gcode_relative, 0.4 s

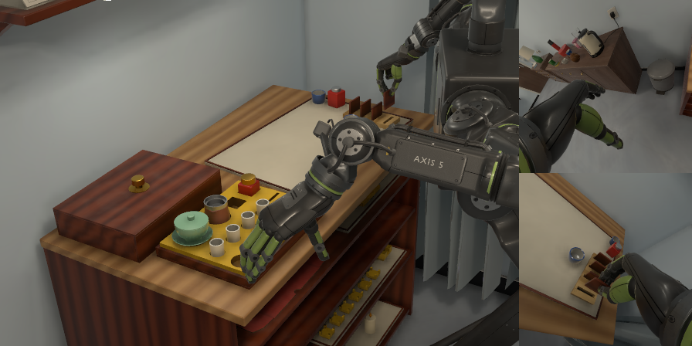R 202 -623 913, 1 -1 -100, 87 -49 1, 1, tips 15 39 124, 24 55 125, 5 54 125, -9 41 58, -21 41 53. L 339 488 1099, 0 0 -100, -92 -38 0, 96, tips 15 12 123, 21 -106 124, 4 -106 125, -13 -107 122, -28 -104 102. Base. Camera 185 1368 1750, 18 -86 -49, -98 -18 -6

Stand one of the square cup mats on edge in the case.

T1 G91 G1 X46.7 Y40.5 Z23.9 A0.3 B-0.1 C0.5 S0.0
T1 M100 (index) -0.7 -1.0 -0.1
T1 M100 (ring) -0.9 0.7 -0.3
T1 M100 (little) -0.3 1.0 -1.8
T2 G91 G1 X0.2 Y0.7 Z-0.3
